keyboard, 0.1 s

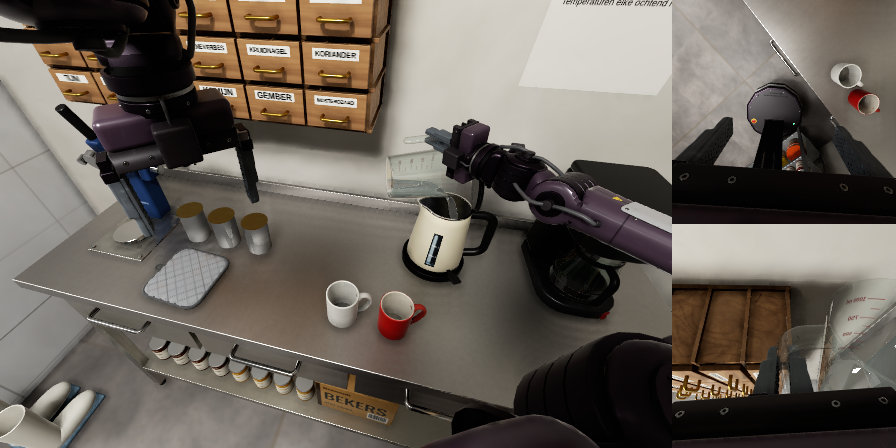R 211 284 607, -48 5 87, 12 99 1, 10. L -159 215 272, 0 100 0, 86 0 51, 110. Camera 684, 0 67 74, 100 0 0

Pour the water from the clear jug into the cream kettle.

R> d5 r1 j2 x10
